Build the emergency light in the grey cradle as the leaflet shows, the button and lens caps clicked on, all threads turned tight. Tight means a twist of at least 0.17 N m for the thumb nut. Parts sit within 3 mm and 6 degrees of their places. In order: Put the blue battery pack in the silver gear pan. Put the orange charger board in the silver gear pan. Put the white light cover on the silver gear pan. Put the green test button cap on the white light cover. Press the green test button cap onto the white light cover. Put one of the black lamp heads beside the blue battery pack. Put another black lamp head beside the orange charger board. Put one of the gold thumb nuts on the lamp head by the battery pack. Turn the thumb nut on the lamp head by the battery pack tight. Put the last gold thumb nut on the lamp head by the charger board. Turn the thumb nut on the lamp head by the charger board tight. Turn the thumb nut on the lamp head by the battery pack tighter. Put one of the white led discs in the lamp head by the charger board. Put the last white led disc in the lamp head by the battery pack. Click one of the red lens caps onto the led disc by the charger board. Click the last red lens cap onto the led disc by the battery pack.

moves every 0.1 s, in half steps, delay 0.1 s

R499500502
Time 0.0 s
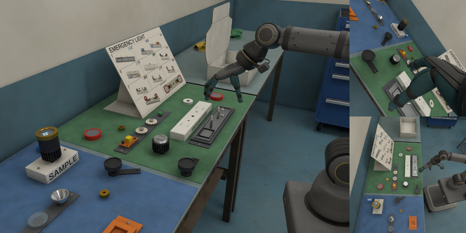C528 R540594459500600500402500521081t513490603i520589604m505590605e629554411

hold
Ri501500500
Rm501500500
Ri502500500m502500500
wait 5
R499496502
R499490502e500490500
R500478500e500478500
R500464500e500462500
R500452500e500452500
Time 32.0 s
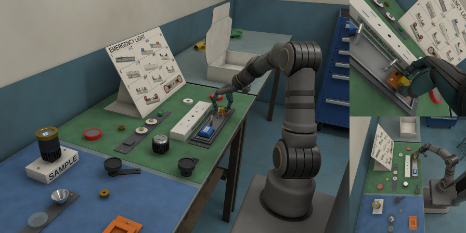C528 R551636525498600501410497544027t513519605i520559605m505559605e584559444

R498462499
R487430494
R467412484t500497500i500503500m501503500
R430428466498502499500t500492500i500509500m501509500
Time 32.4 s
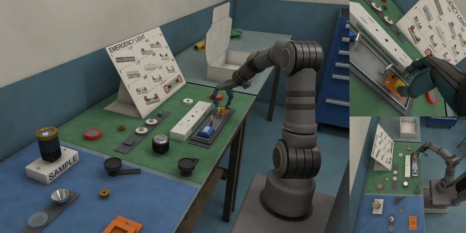C528 R551629525498600501410497544027t513519605i520559605m505559605e584559443

R394460447t500487500i500514500m500514500
R368500434498502496500t500483500i500517500m500517500
R365526432t500485500i500514500m500514500
R385540442
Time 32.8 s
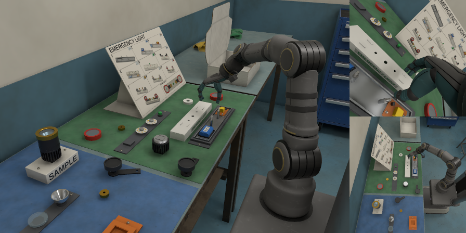C528 R535623517499600500410499545057t512505605i521575606m505575606e582556436

R412542456
R449532475
hold
R492506497500500500500
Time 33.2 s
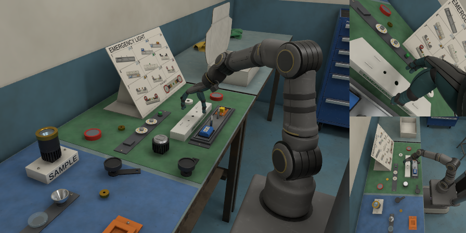C528 R522629510500600500411500545070t512498605i521580606m506580605e580556435

R498502499
hold
hold
R500510503
R502528501501498498500
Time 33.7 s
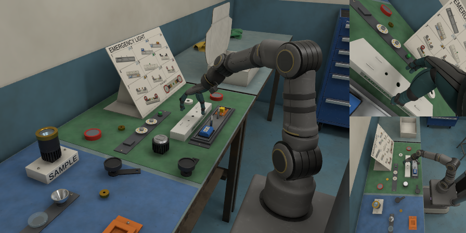C528 R521630509500600500410500545070t512498605i521580606m506581605e579556435

R502540501
R502544501
R500536500t500505500i499495500m500494500
R500524500t500511500i499489500m500488500
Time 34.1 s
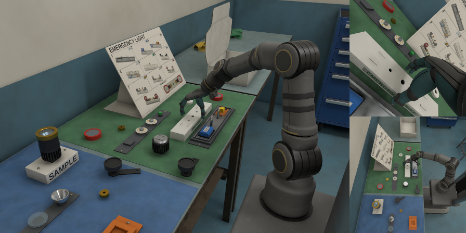C528 R521635509500600500410500544070t512498605i520580606m506580605e579557436

Rt500511500i500489500m500488500
R500502500t500510500i500490500m500488500
Rt500499500i500501500m500499500
Rt500508500i500499500m500497499
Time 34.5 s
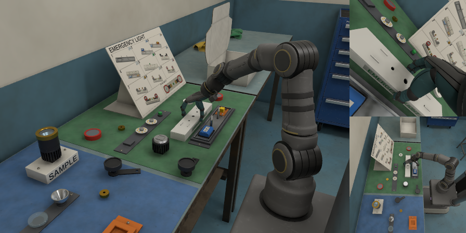C528 R521637509500600501410500544054t513504605i520571606m506570606e579557437

Rt501518498i499495499m500494498
Rt501522498i499491499m499491498
hold
Rt501521497i499488499m499487498
R500492500
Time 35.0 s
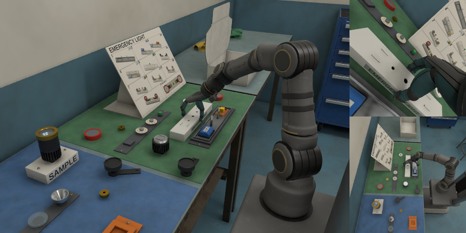C528 R521637509500600501410500544051t513508605i520571605m505571605e579557437

R504462501
R514428498i500489499
R542396492
R571384484
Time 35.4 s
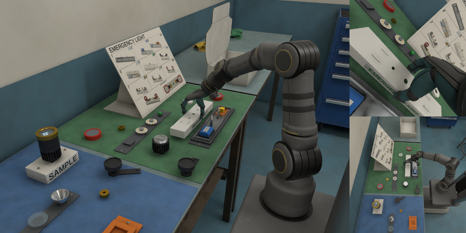C528 R522633509500600500410500544051t513507605i519570605m505570605e579557436

R600402477
R609438474
R587496480
R554536489
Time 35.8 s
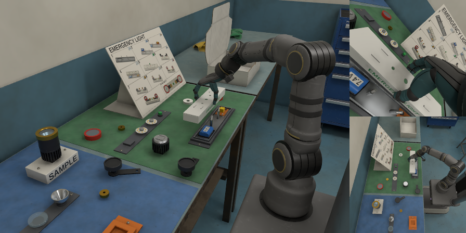C528 R537617506500600501410500544051t513507605i520570605m505570605e584554423

R524544496
R508530499
hold
hold
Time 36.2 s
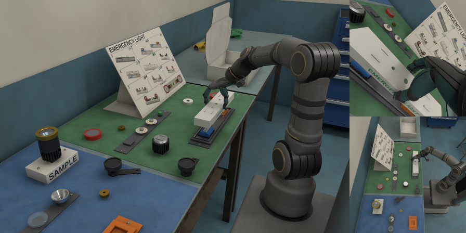C528 R542622505500600501410500544051t513507605i520570605m505570605e584554423

Rt500522497
hold
R499504502501498498500
R498512503
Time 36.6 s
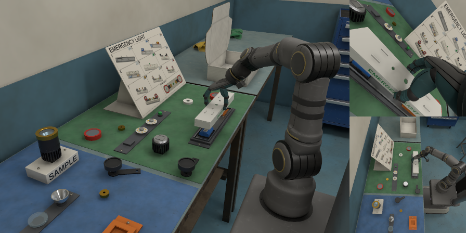C528 R542623505500600501410500544051t512507605i520570605m505570605e584554423

R498520503503496500500
R499528502
R500530500
R500532500
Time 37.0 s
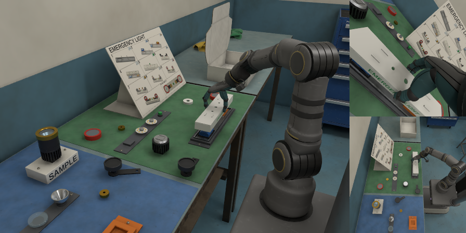C528 R542626505501600502409500542051t512507605i520570605m505570605e584554424

R497532500
R499534502
R500530500
R500520500
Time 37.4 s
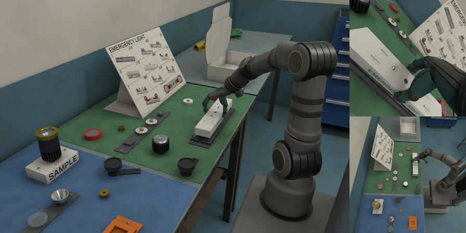C528 R542631505500600502409500542051t512507605i520570605m505570605e584555426

R500512500
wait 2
Rt500521497i499490499m501489497
Rt500510500i500495500m500495499
R499498502t500499500i500501500m499500500
Rm499501500
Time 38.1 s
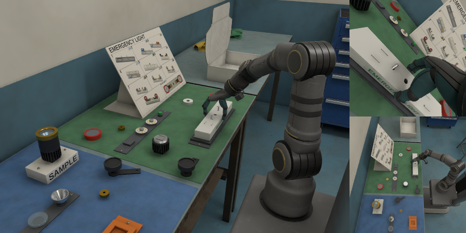C528 R542633505501600502409500542052t512506605i520571605m505571605e583555427

Rt500499500i500502500m500502500
Rt500499500i500502500m500502500
Rt500497500i500503500m500503500
Rt500494500i500506500m500506500
Rt500496500
hold
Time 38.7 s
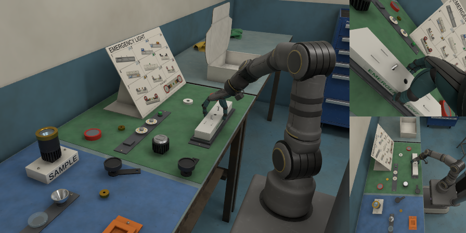C528 R542633505501600502409500542060t512502605i520575605m505575605e583555427

R498492499
R498474499
R483456505500502500500t501505500i500494500m500494500
R456444514500504500500t501511500i500489500m500489500
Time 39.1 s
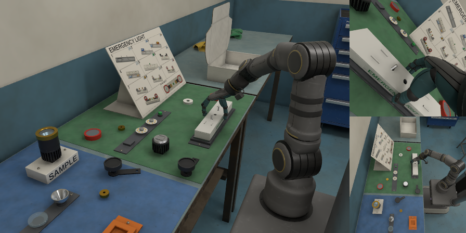C528 R542632505500600502409500542066t512500605i520578605m505578605e584555426

R419452525498508499500t500512500i500488500m500488500
R382474537498512499500t500511500i500488500m501488500
R356496544499516502500t500510500i500493500
R339508549499516502500t500508500i500495500m500495500e458524589
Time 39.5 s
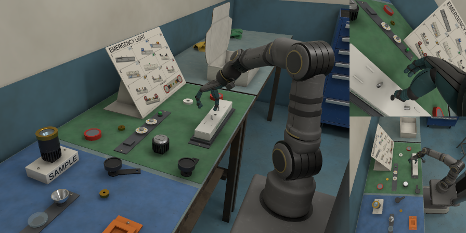C528 R532625508501600501411501545042t513511605i520566605m505566605e582555428

R334512550500518503500t500503500i500496500m500496500
R334514550500518503500i500499500m500499500
R349518546500516503500t500504499i500497499m500496499
R375526536500512503500t500502500i500499500m500499500
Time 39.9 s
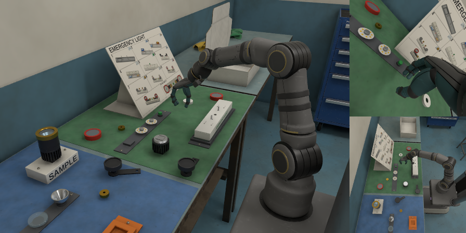C528 R507626515501600500415501553030t513517605i520560605m506560605e574559442

R413526526502508501500t500506499i500496500m500496499
R453520514t501513497i499493499m500494498
R479510507t500499500i500501500m500501500
Ri500503500
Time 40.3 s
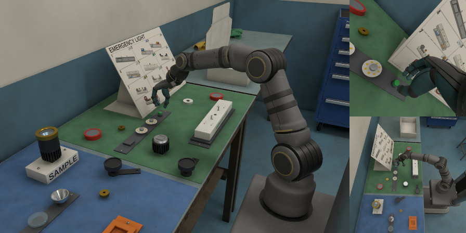C528 R490630520501600500418501558020t513524604i520556605m506556604e564566450

hold
hold
R502518501
R500534503499502502500
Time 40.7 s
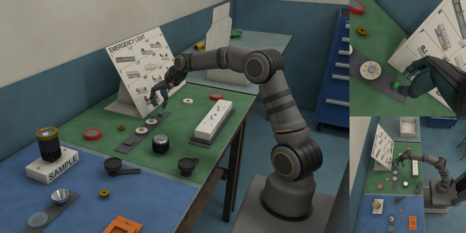C528 R489630520500600500419500558027t513520604i520559605m506559605e564566451

R500546503
R500542503t500503500i500498500m500498500
R502530501t500505500i500496500m500495500
Ri500496500
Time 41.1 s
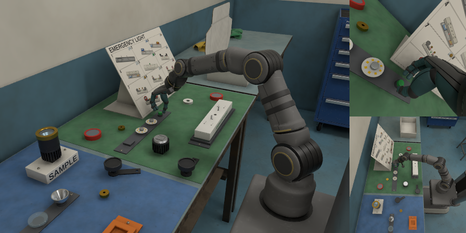C528 R489636521500600500419500559027t513520604i520559605m506559605e563567452

Rt500504500i500496500m500495500
Rt500504500i500496500m500495500
Ri500496500m500495500
Rt500504500i500496500m500495500
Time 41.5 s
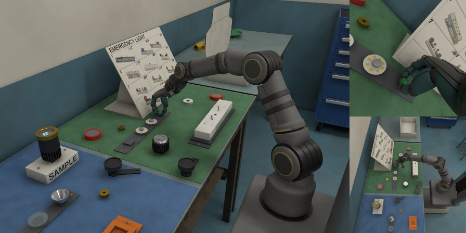C528 R490638521500600500419500559016t513525604i520554605m505553605e563568452

Rt500499500i500496500m500495500
Ri500495500m500501500
Ri500495500
R500500500t500502500i500499500m500498499
